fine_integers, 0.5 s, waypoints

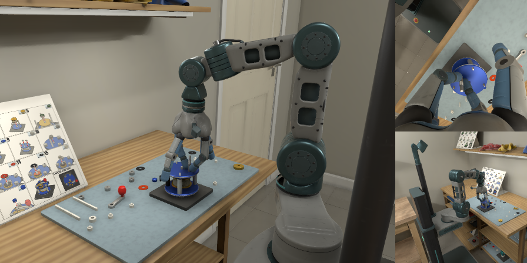R 417 -63 109, 5 0 -100, 100 -6 5, 1, tips 0 -10 157, 97 0 156, 0 10 157, -98 0 156. Base. Camera -105 641 507, 55 -77 -32, -81 -58 2
41726,-6310,10895,22671,21299,587,113,0,-1014,15684,9749,0,15565,0,999,15718,-9789,0,15601,0,0,0

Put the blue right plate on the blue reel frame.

41610,-6295,10664,22661,21295,610,191,0,-1233,15695,9712,0,15582,0,1231,15731,-9764,0,15614,1,0,4
